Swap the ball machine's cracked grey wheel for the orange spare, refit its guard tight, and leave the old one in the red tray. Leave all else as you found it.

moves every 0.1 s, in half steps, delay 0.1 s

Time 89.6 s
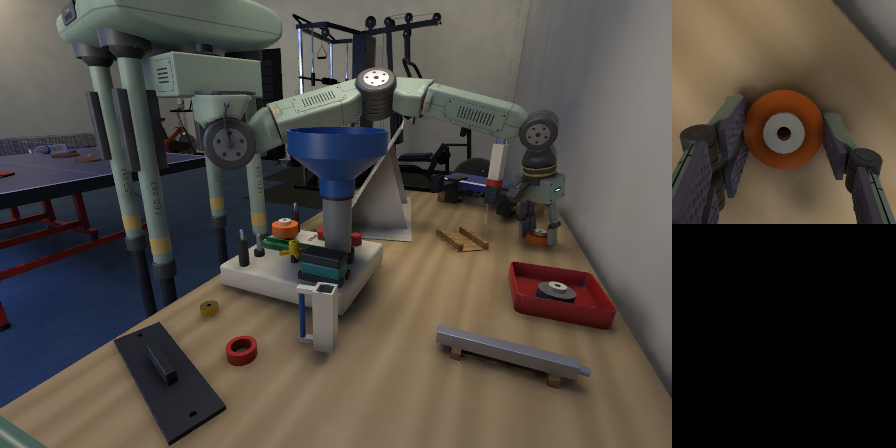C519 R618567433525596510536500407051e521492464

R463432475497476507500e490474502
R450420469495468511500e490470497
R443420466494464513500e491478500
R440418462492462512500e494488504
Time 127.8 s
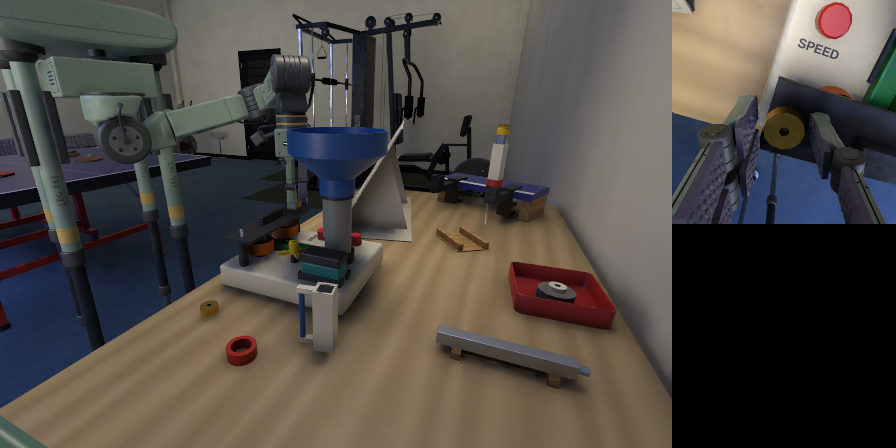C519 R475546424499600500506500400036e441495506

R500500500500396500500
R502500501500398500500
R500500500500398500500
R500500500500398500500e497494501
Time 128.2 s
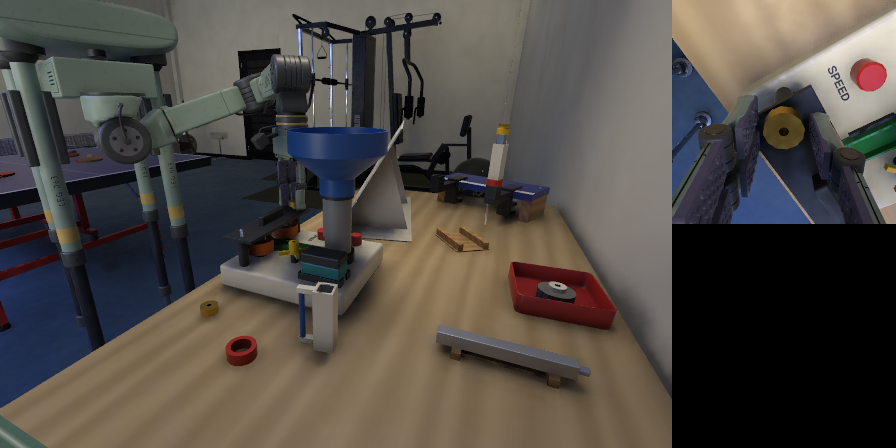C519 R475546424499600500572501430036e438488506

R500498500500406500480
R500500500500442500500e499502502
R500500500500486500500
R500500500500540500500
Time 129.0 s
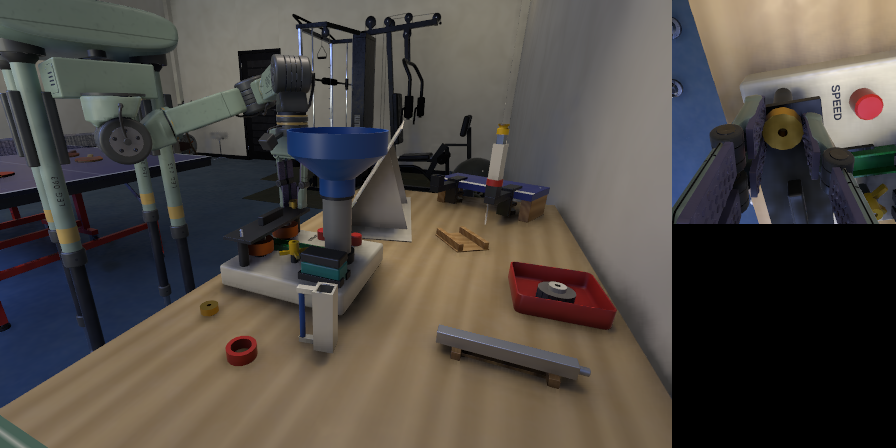C519 R475546424500600500571500429025e440494506

R497500501500602500500
R497500501500604500500
R497500501500604500500
R497500501500604500500e504516500
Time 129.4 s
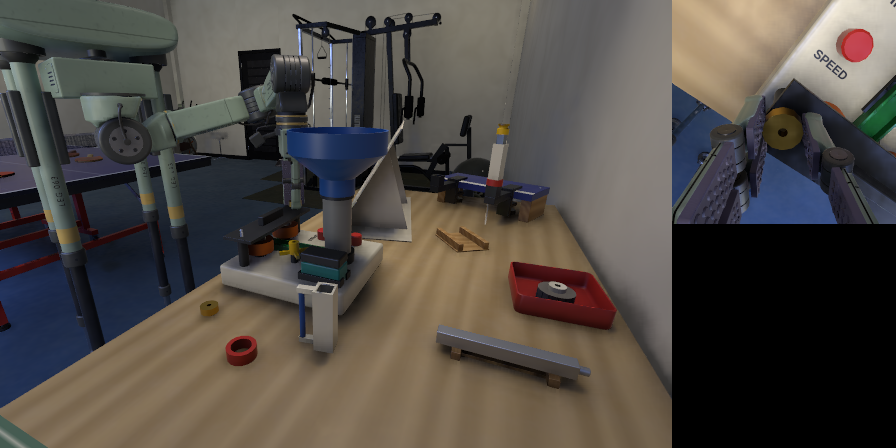C519 R475546424500600500505500400025e442500506

R499500502500604500500e497490501
R499500502500604500500
R499500502500596500511
R499500502500562500500
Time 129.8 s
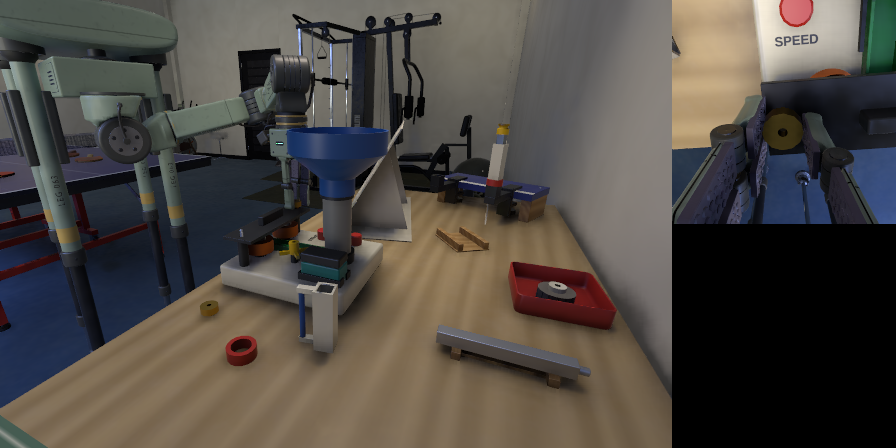C519 R475546424500600500437500423026e442501506

R500500500500514500500
R500500500500460500500
R500500500500420500500e493474501
R500500500500400500500
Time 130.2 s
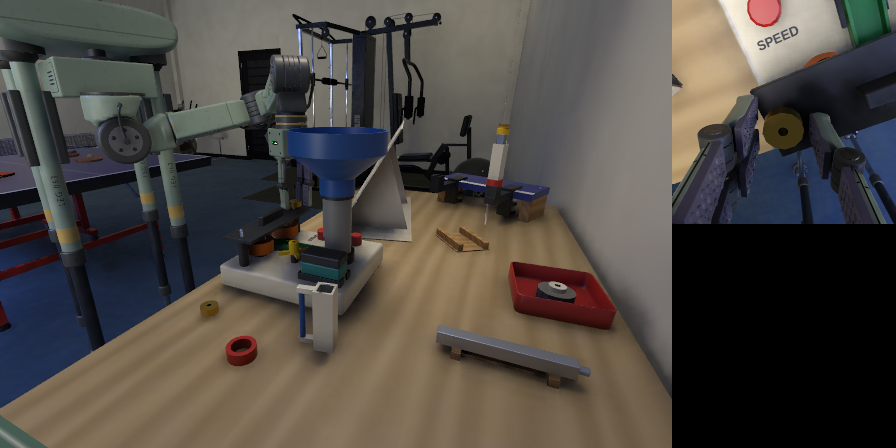C519 R475546424500600500438500421036e442499507

R500500500500400500500
R500500500500400500500
R501500498500398500500
R500500500500396500500
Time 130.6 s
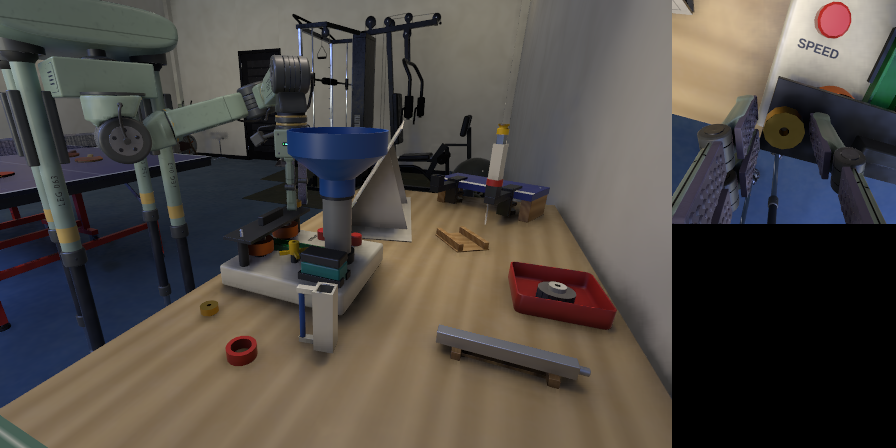C519 R475546424500600500506500400036e440493506

R502500501500398500500
R501500503500398500500e486464498
R500500500500398500500e494484499
R500498500500398500500e499500502
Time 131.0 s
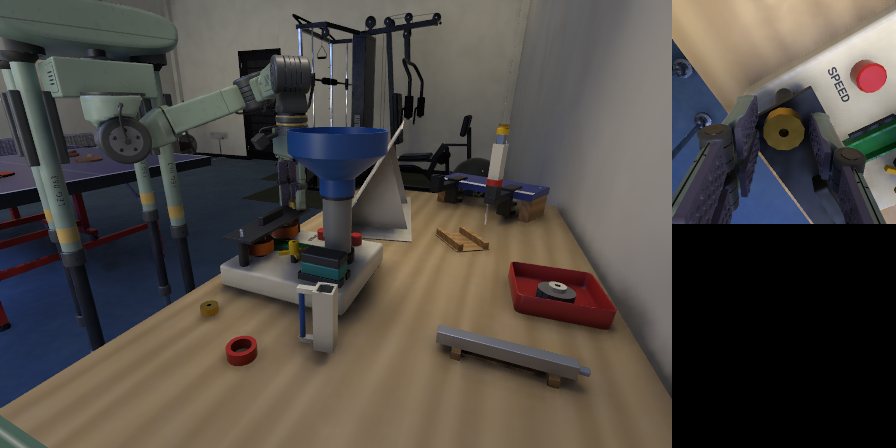C519 R475546424500600500572500431036e438488506

R500500500500406500480
R500500500500442500500
R500500500500486500500
R500500500500540500500
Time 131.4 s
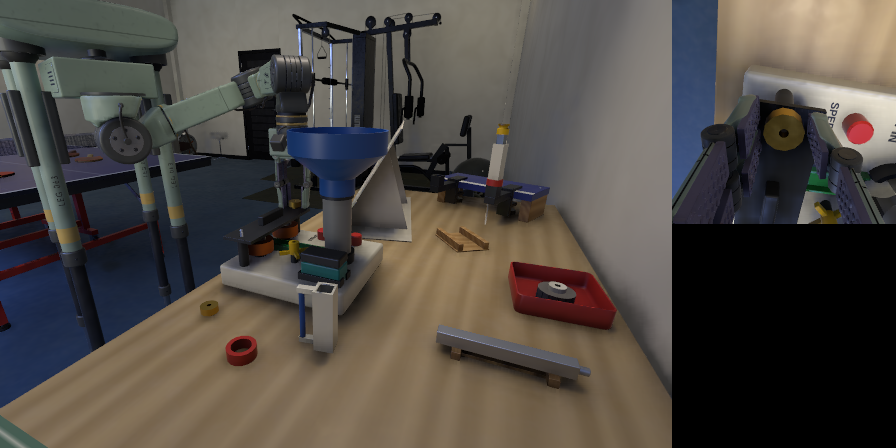C519 R475546424500600500597500477027e438487506

R500500500500580500500
R499500502500598500500
R499500502500602500500
R500500500500602500500
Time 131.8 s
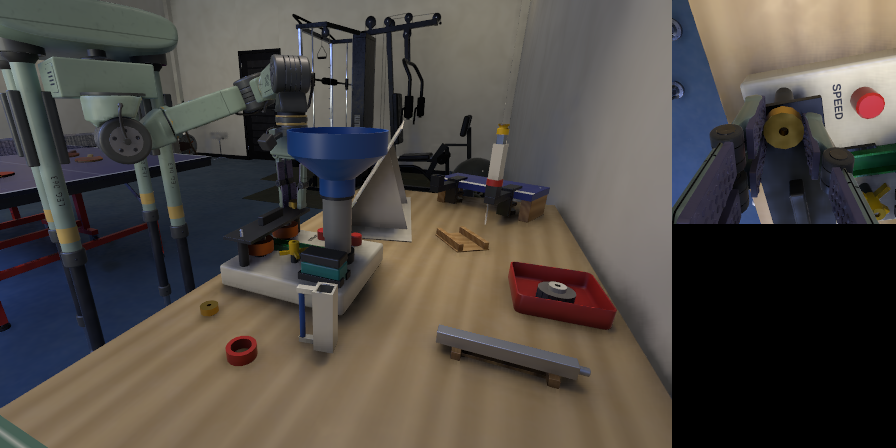C519 R475546424500600500570500429025e440492506

R500500500500604500500
R500500500500602500500
R500500500500600500500
R500500500500602500500
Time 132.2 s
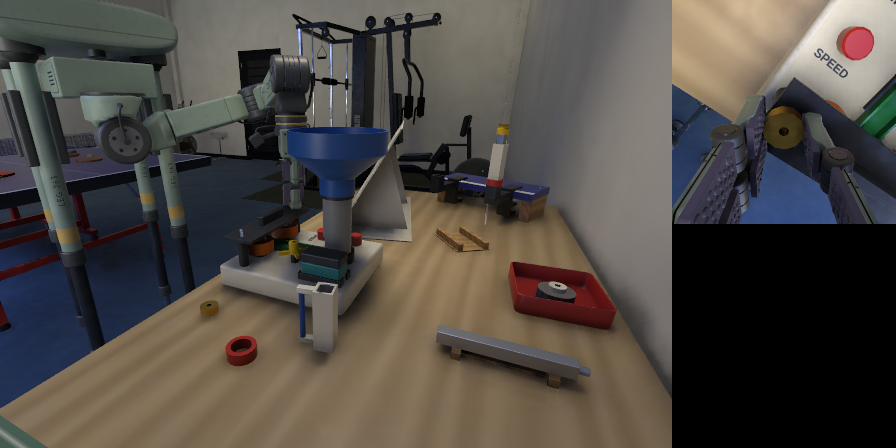C519 R475546424500600500503500400025e442499506

R500500500500600500500
R500500500500600500500
R500500500500596500511
R500500500500558500500
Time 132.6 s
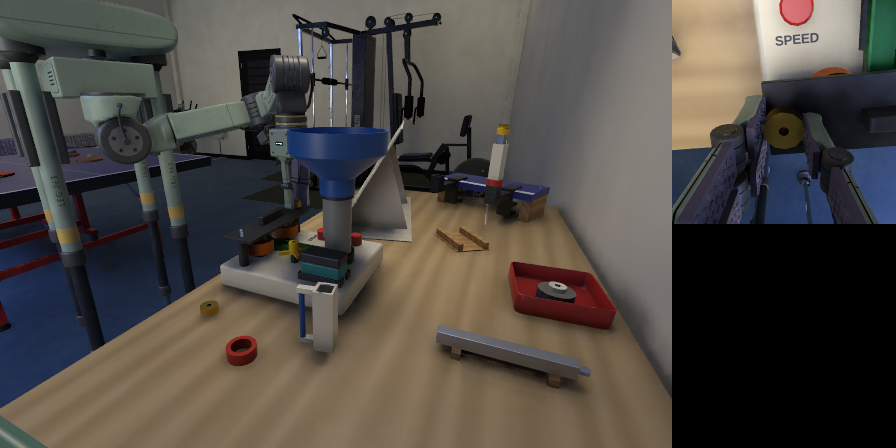C519 R475546424500600500436500423025e443504506

R500500500500512500500
R500500500500460500500e495480502
R500500500500420500500e485446504
R500500500500402500500
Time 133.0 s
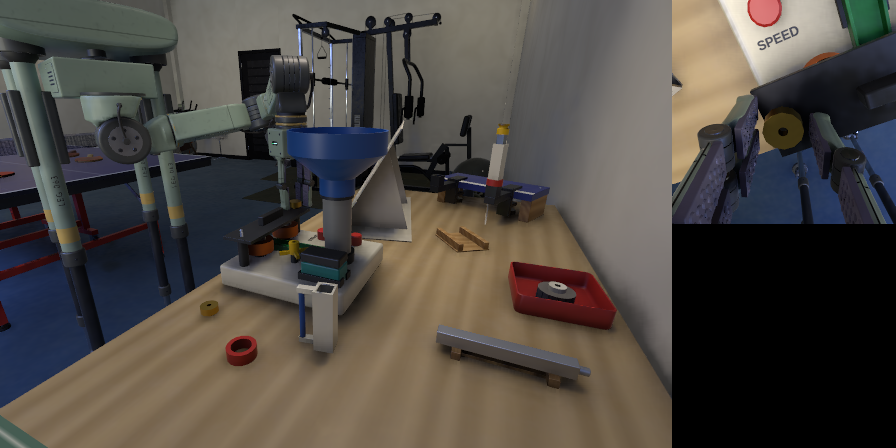C519 R475546424500600500438500422036e442499506

R500500500500398500500e487456500
R500500500500400500500
R500500500500398500500e496484500
R500500500500396500500
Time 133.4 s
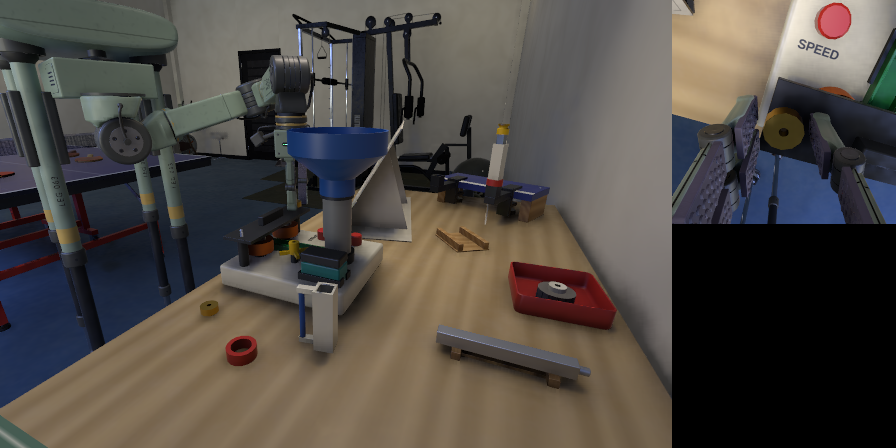C519 R475546424500600501506501400036e440492506

R500500500500398500500
R502500501500400500500
R500500500498398499500
R500500500498398499500e493486501
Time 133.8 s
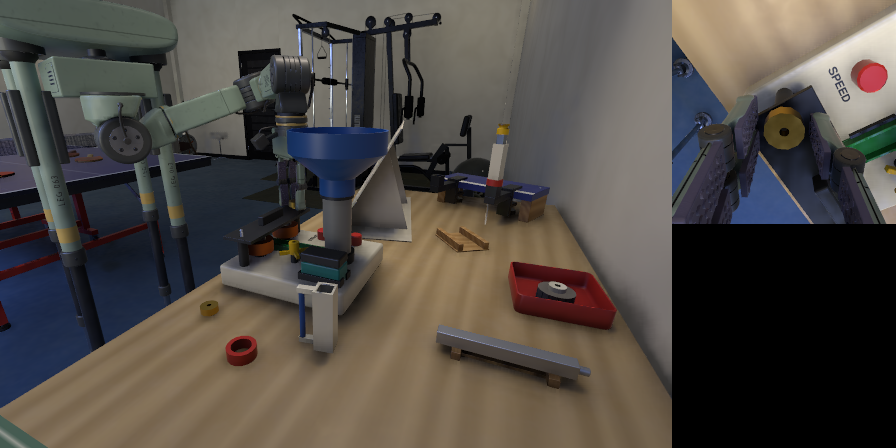C519 R475546424500600500572501431036e438487506

R500500500500406500480e499500502
R500500500500442500500
hold
hold
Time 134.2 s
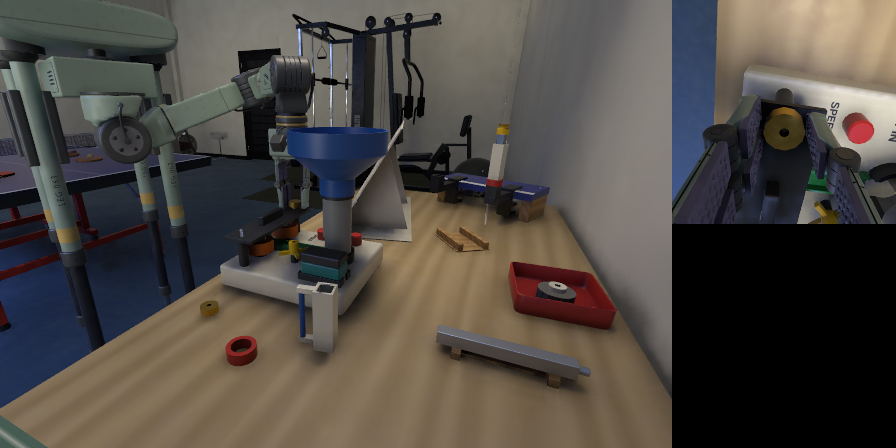C519 R475546424500600500597500477027e438487506

hold
R500500500499542502500
R500500500499584502500
R500500500500604500500
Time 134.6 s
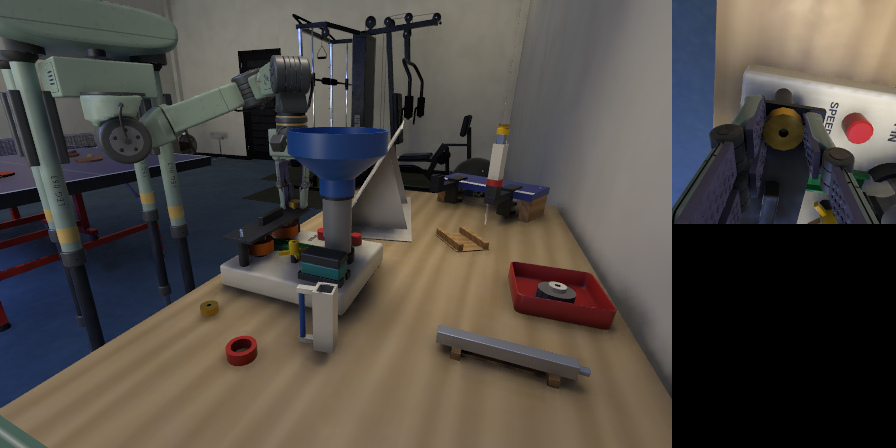C519 R475546424500600500591500459025e439490506

R498500499500606500500
R498500499500606500500
R498500499500604500500
R498500499500604500500
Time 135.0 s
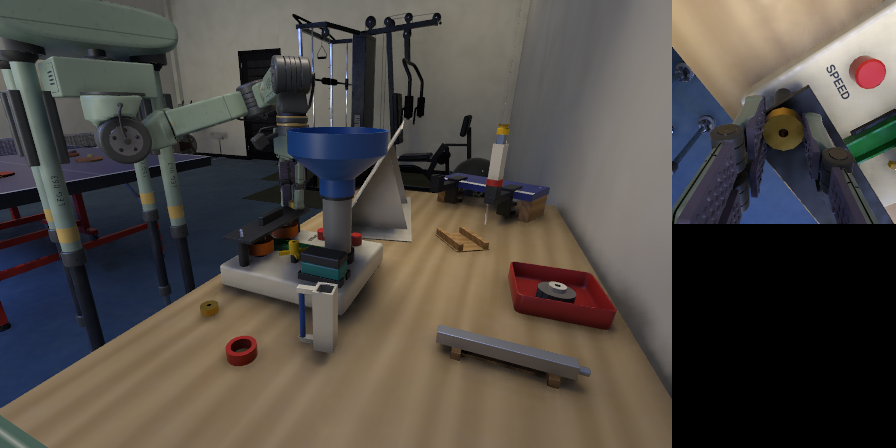C519 R475546424500600500537500407025e441496506

R497500501500606500500
R497500501500608500500
R497500501500606500500e497494501
R497500501500604500500
